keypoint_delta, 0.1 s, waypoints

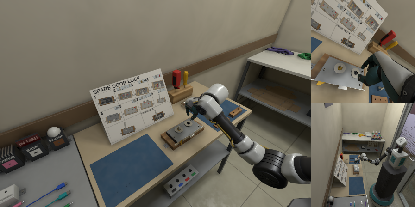R 165 528 577, -2 100 3, -41 -3 91, 9, tips 15 29 124, 15 64 125, 6 43 74, -10 40 66, -21 39 59. Base. Camera 1452, -2 61 79, 100 3 0

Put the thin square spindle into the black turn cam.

R602506548493500491516501505t500500500i500501500m500500499r500500500l500500500 B499500500
